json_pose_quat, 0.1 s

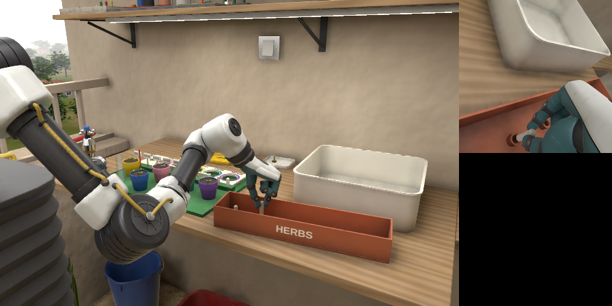R 442 -483 69, 0 0 -100, 67 -74 0, 0, tips 15 36 125, 17 56 126, 6 45 63, -10 43 56, -22 42 51. Base. Camera -349 -776 479, 85 41 -31, 43 -90 -1
{"arm": {"position": [0.442, -0.483, 0.069], "rotation": [0.000, 0.932, 0.362, 0.000], "gripper": 0.000, "thumb": [0.015, 0.036, 0.125], "index": [0.017, 0.056, 0.126], "middle": [0.006, 0.045, 0.063], "ring": [-0.010, 0.043, 0.056], "little": [-0.022, 0.042, 0.051]}, "base": [0.000, 0.000, 0.000]}

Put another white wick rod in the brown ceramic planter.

{"arm": {"position": [0.442, -0.483, 0.065], "rotation": [0.006, 0.932, 0.362, 0.000], "thumb": [0.017, 0.046, 0.122], "index": [0.018, 0.046, 0.123], "ring": [-0.011, 0.043, 0.056]}}
